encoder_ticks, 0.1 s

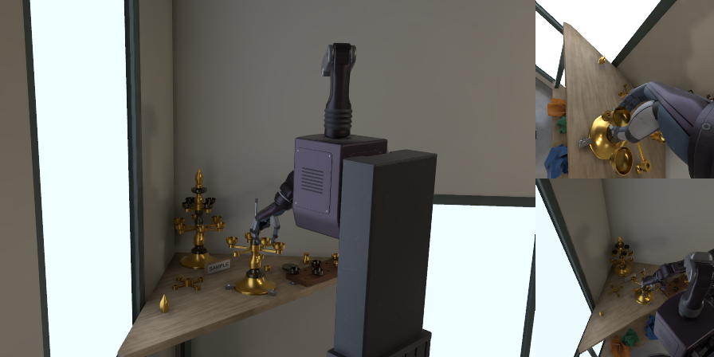R joints 67 60 -89 134 46 -54 38, 388 -98 181, 0 -1 -100, 71 71 0, 30, tips 12 18 104, 20 61 105, 5 61 105, -8 35 47, -18 35 43. Torso joints 804. Base. Camera -804 1033 704, 71 -68 -20, -69 -73 2
2809,2733,1036,3574,2576,1436,2479,30,12,18,104,20,61,105,5,61,105,-8,35,47,-18,35,43,804,0,0,2048

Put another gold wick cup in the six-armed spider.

2785,2690,1034,3551,2536,1428,2505,15,13,35,100,19,52,103,4,52,102,-8,35,47,-18,34,43,804,0,0,2048
